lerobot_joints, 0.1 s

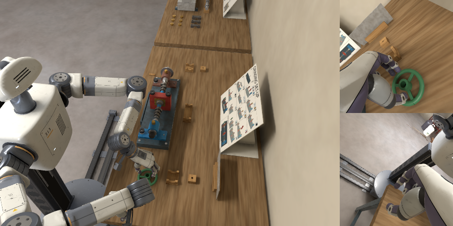R joints 120 45 -122 92 -45 108 42, 447 -280 183, 0 0 -100, -100 1 0, 22, tips 15 21 124, 15 72 125, 6 44 74, -10 40 66, -21 39 60. L joints 79 20 -91 113 42 -92 93, 497 -14 55, 0 0 -100, -100 0 0, 46, tips 15 -16 124, 24 -77 125, 6 -77 125, -10 -40 66, -22 -39 59. Torso joints 634. Base. Camera 694 -626 1145, -10 67 -74, 99 14 0
{"right_j1.pos": 119.5, "right_j2.pos": 44.6, "right_j3.pos": -122.4, "right_j4.pos": 92.0, "right_j5.pos": -45.4, "right_j6.pos": 107.9, "right_j7.pos": 41.6, "right_grip.pos": 23, "right_thumb_x.pos": 14.5, "right_thumb_y.pos": 21.0, "right_thumb_z.pos": 124.2, "right_index_x.pos": 15.5, "right_index_y.pos": 72.3, "right_index_z.pos": 125.5, "right_middle_x.pos": 6.1, "right_middle_y.pos": 43.7, "right_middle_z.pos": 74.3, "right_ring_x.pos": -9.6, "right_ring_y.pos": 40.0, "right_ring_z.pos": 65.8, "right_little_x.pos": -21.4, "right_little_y.pos": 39.2, "right_little_z.pos": 59.9, "left_j1.pos": 79.4, "left_j2.pos": 19.7, "left_j3.pos": -90.7, "left_j4.pos": 113.0, "left_j5.pos": 42.2, "left_j6.pos": -92.2, "left_j7.pos": 92.8, "left_grip.pos": 48, "left_thumb_x.pos": 14.6, "left_thumb_y.pos": -16.1, "left_thumb_z.pos": 124.4, "left_index_x.pos": 23.9, "left_index_y.pos": -77.1, "left_index_z.pos": 125.2, "left_middle_x.pos": 6.3, "left_middle_y.pos": -77.1, "left_middle_z.pos": 125.4, "left_ring_x.pos": -9.6, "left_ring_y.pos": -40.1, "left_ring_z.pos": 65.9, "left_little_x.pos": -21.7, "left_little_y.pos": -39.4, "left_little_z.pos": 59.1, "t1.pos": 633.6, "forward.pos": 0.0, "left.pos": 0.0, "turn_left.pos": 0.0}

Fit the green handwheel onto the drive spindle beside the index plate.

{"right_j1.pos": 119.5, "right_j2.pos": 44.6, "right_j3.pos": -122.4, "right_j4.pos": 92.0, "right_j5.pos": -45.4, "right_j6.pos": 107.9, "right_j7.pos": 41.6, "right_grip.pos": 22, "right_thumb_x.pos": 14.4, "right_thumb_y.pos": 20.7, "right_thumb_z.pos": 124.3, "right_index_x.pos": 15.3, "right_index_y.pos": 71.9, "right_index_z.pos": 125.5, "right_middle_x.pos": 6.1, "right_middle_y.pos": 43.9, "right_middle_z.pos": 74.5, "right_ring_x.pos": -9.7, "right_ring_y.pos": 40.2, "right_ring_z.pos": 65.3, "right_little_x.pos": -20.7, "right_little_y.pos": 39.0, "right_little_z.pos": 59.3, "left_j1.pos": 79.2, "left_j2.pos": 19.8, "left_j3.pos": -90.8, "left_j4.pos": 113.0, "left_j5.pos": 41.8, "left_j6.pos": -92.0, "left_j7.pos": 92.8, "left_grip.pos": 48, "left_thumb_x.pos": 14.7, "left_thumb_y.pos": -15.9, "left_thumb_z.pos": 124.4, "left_index_x.pos": 23.9, "left_index_y.pos": -77.7, "left_index_z.pos": 125.2, "left_middle_x.pos": 6.3, "left_middle_y.pos": -76.6, "left_middle_z.pos": 125.5, "left_ring_x.pos": -9.7, "left_ring_y.pos": -40.3, "left_ring_z.pos": 65.6, "left_little_x.pos": -21.5, "left_little_y.pos": -39.6, "left_little_z.pos": 58.9, "t1.pos": 633.6, "forward.pos": 0.0, "left.pos": 0.1, "turn_left.pos": 0.0}
